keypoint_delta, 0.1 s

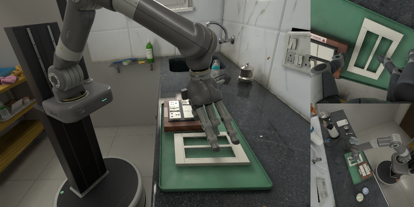R 139 365 514, 12 99 4, 25 0 -97, 89, tips 0 -57 176, 30 125 157, 0 55 178, -30 124 158. Base. Camera 444, -4 46 88, 100 9 0

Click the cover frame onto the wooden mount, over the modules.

R516505483502503502473502487t500500500i500500500m500500500r500500500
